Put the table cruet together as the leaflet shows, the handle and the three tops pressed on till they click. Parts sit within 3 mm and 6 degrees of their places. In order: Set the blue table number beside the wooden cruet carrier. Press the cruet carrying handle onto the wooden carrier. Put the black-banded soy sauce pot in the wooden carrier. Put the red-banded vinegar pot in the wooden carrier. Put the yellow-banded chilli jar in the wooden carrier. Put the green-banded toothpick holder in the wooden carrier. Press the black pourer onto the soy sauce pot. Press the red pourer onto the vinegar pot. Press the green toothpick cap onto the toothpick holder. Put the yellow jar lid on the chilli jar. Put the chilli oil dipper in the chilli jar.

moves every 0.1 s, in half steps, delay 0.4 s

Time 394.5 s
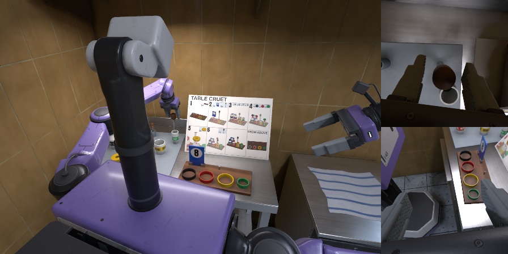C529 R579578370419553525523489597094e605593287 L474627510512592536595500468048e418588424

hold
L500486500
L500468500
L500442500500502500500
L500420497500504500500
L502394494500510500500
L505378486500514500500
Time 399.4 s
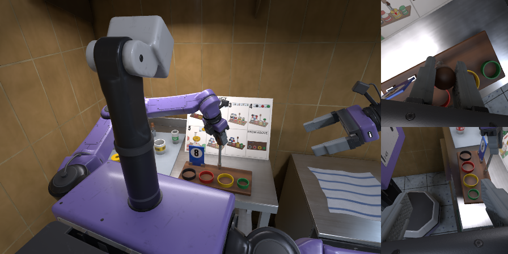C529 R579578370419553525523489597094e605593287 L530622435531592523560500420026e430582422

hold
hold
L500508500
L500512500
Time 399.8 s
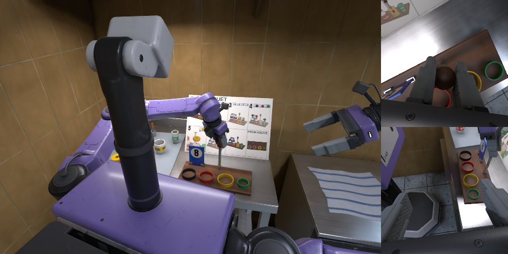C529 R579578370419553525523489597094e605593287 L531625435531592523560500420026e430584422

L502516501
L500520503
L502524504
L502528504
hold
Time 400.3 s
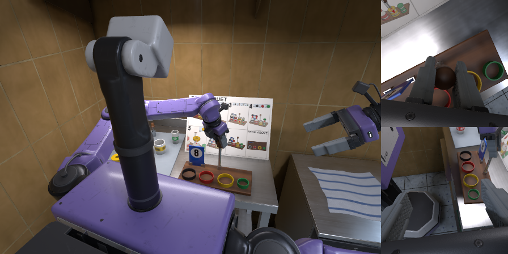C529 R579578369419553525523489597094e605593287 L530625435531592524560500420026e430584422

hold
L502520501
L502512501
L502506501
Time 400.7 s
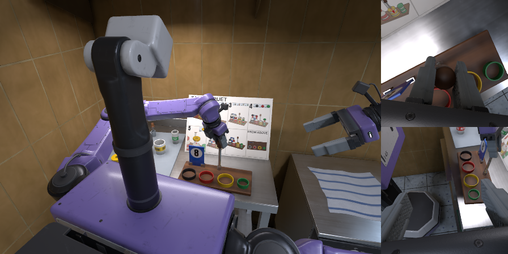C529 R579578369419553525523489597094e605593287 L530625435531592524560500420026e430584422

R502500504 L500500500
L500498500
L500496500
L500496500499500502500
hold
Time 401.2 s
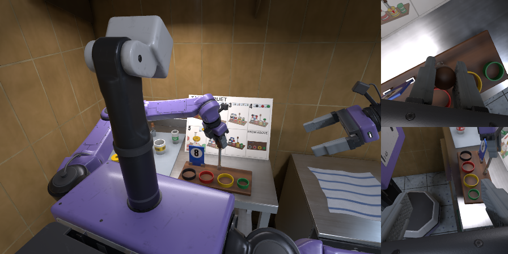C529 R579578369419553525523489597094e605594287 L530625435531592524560500420026e430584422

hold
hold
L500498500
L500502500500500500513
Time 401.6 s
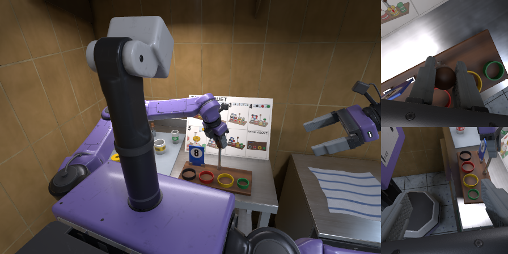C529 R579578370419553525523489597094e605593287 L530625435531592523560500420026e430584422

hold
hold
hold
L500500500
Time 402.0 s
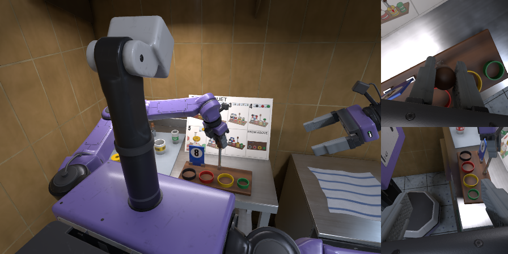C529 R579578370419553525523489597094e605593287 L531625435530593523560500420028e430584422

L498484499
L497464500500498500500
L481436508500488500500
L460418517501478498500
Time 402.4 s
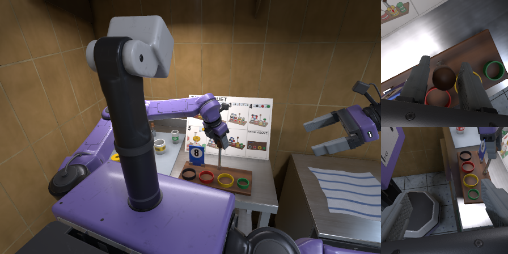C529 R579578370419553525523489597094e605593287 L531626435530593523560500420039e430584422

L423432529501470498500
L393460539501468498536
L371490548500470500500
L362508554502470501500
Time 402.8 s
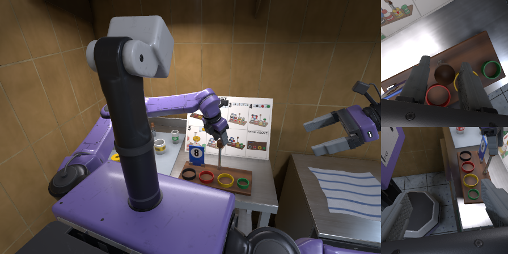C529 R579578370419553525523489597094e605593287 L528618436529592524564500423039e429580421

L359518554502472501500e384520491
L359520551502472501500e382526484
L359522551500472500500
L357520550499470502500
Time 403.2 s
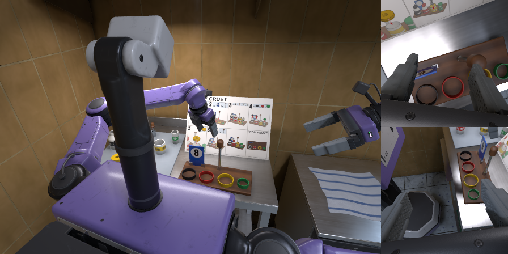C529 R579578370419553525523489597094e605593287 L513613442526592529575500433076e419577421

L356522552499470502500
L357520553500472503500
L357522553502472501500
L359522551502472501500
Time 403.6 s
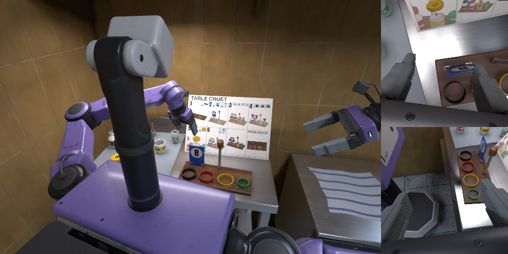C529 R579578370419553525523489597094e605593287 L488616451521592534585500447075e396582418

L357522553500470500500
L359520551500472500500
L357520550500472500500
L359520551502472501500
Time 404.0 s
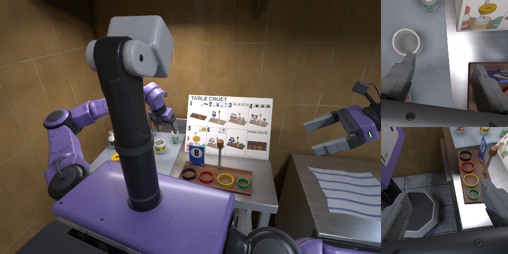C529 R579578370419553525523489597094e605593287 L466619460515592537592500461075e380586411

L357520550502472501500
L359520551502470501500
L359520551502470501500
L359520551502470501500
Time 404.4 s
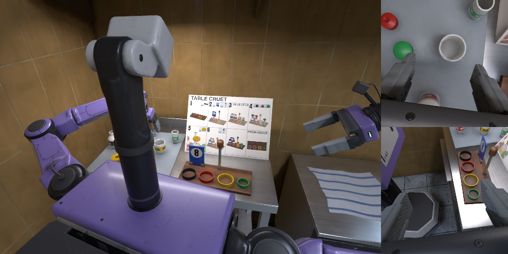C529 R579578370419553525523489597094e605593287 L443622468510591539597500476075e369590402

L359518551502472501500
L360518550500472500500
L371518545500474500500
L384516541502476501500
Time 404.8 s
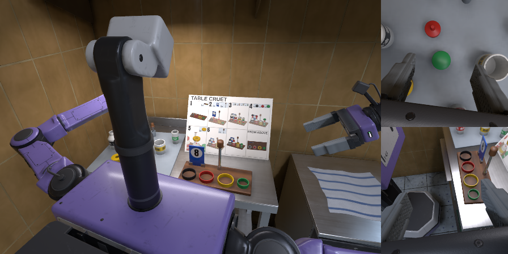C529 R579578370419553525523489597094e605593287 L421626476503591541600500492075e362594395

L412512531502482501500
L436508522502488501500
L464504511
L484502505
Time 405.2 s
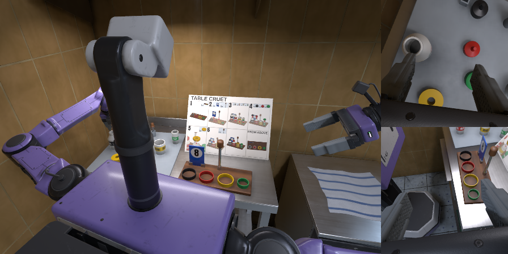C529 R579578370419553525523489597094e605593287 L400628484498591541600500506075e359596391

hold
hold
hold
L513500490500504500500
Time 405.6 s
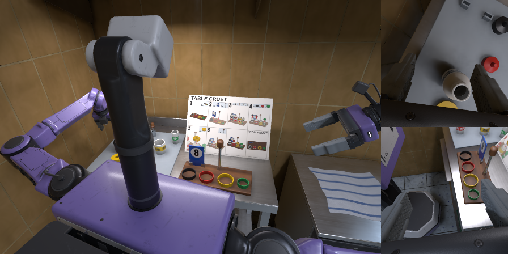C529 R579578370419553525523489597094e605593287 L392629487495591541599500511075e359597390

L527500478500508500500
L544498461497514500500
L558498449497520500500
L554498451497520500500
L543500462498516499500
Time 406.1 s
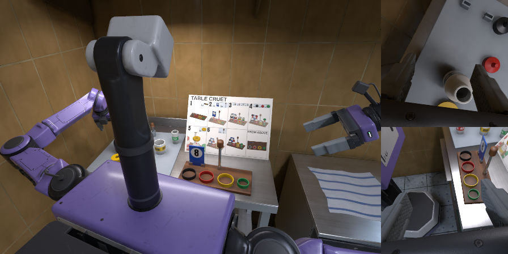C529 R579578370419553525523489597094e605593287 L393630486496591541599500511075e359597390

L525500476
hold
hold
hold
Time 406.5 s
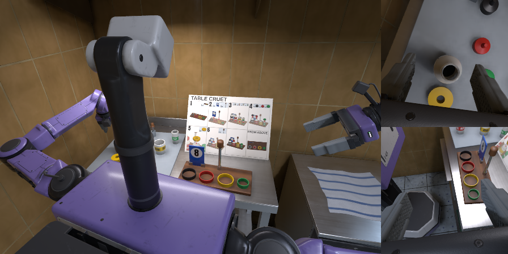C529 R579578370419553525523489597094e605593287 L401629479499591541600501501075e357598388

hold
L501512506
L500528510
L501552516
L500568517
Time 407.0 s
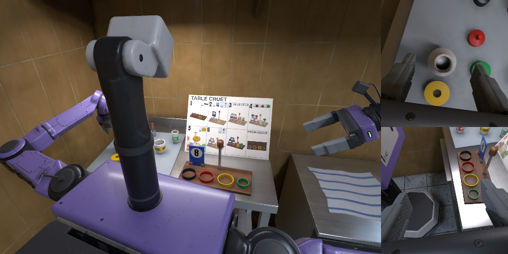C529 R579578370419553525523489597094e605593287 L403629477501591540600500498075e357598387

L500578513
L501576508
L499566504
L500554503
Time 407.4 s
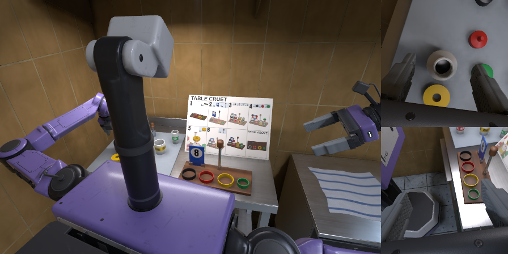C529 R579578370419553525523489597094e605593287 L403636479501592540600500498075e357598387

L500538500
L500526500
L501514498
L500506500
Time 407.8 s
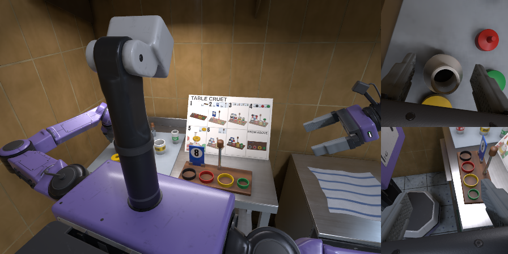C529 R579578370419553525523489597094e605593287 L403647480501592540600500498075e357599388

hold
L500500500500500500460
L500500500500500500460
L500500500500500500460
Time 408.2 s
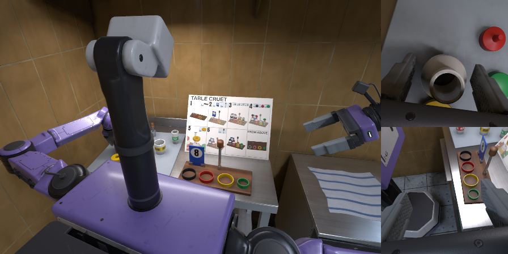C529 R579578370419553525523489597094e605593287 L403650480501591540600500498075e357600387

L500500500500500500490
L500500500500500500490
L500500500500500500490
hold
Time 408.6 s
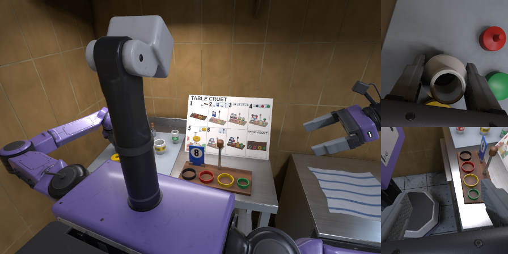C529 R579578370419553525523489597094e605593287 L403650480501591540600500498053e357600387

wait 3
L500484500500502500500
L504466498500506500500
L519432492500514500500
L538410483500520500500
L567406468500526500500
L592418457500530500500
L614442448500530500500
L626464442500530500500
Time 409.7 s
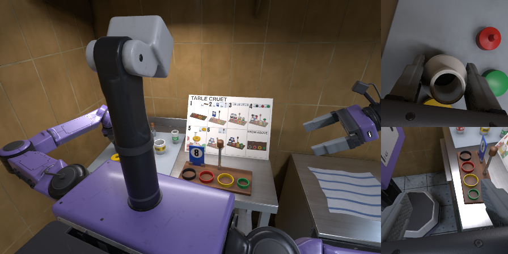C529 R579578370419553525523490597094e605593287 L405644480503591540600500494053e357599387

L631484439500528500500e522488537
L632494434500526500500
L633500430498526499500
L631500426498526499500
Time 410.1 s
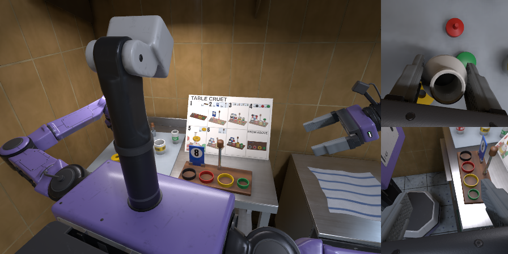C529 R579578370419553525523489597094e605593287 L417633474508591540598500481053e358597389

L628500423498526499500
L626500419500526500500
L622500414500526500500
L619500412500524500500
